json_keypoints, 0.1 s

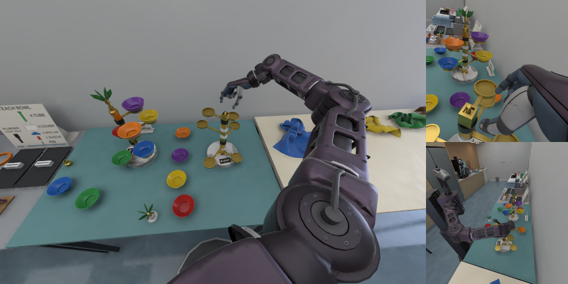R 491 -393 319, -9 50 -86, 93 36 12, 30, tips 12 10 104, 12 69 105, 5 36 62, -9 34 55, -18 33 50. Base. Head -36 49. Camera 114 -49 662, 53 -38 -76, -58 -81 0
{"arm": {"points": [501.0, -453.3, 422.1, 467.4, -402.3, 315.8, 514.0, -384.1, 321.7], "thumb": [12.3, 9.8, 104.1], "index": [12.4, 69.0, 105.5], "middle": [5.4, 36.4, 62.1], "ring": [-8.7, 34.1, 55.1], "little": [-18.2, 33.1, 49.9]}, "base": [0.0, 0.0, 0.000], "head": [-0.620, 0.860]}

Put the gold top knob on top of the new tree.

{"arm": {"points": [514.3, -411.8, 449.5, 486.9, -368.3, 338.1, 535.8, -355.1, 342.8], "thumb": [12.1, 9.5, 104.1], "index": [12.4, 69.7, 104.6], "middle": [5.4, 36.7, 61.6], "ring": [-8.7, 33.9, 55.1], "little": [-18.0, 33.1, 50.1]}, "head": [-0.619, 0.860]}
